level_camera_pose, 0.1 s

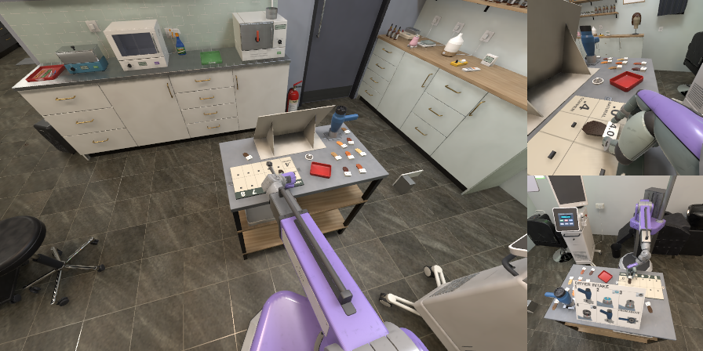R 107 785 649, -15 77 62, 98 2 22, 8, tips 16 26 121, 16 66 123, 7 32 70, -8 29 64, -17 31 56. Base. Head 20 50. Camera 818, 0 77 64, 100 0 0
R527696412485577562598502522008t500500500i500500500m500500500r500500500l500500500 B500500500 E500500

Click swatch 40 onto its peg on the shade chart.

R527697412485577562598502522000t506538481i507457480r500500498l501500501
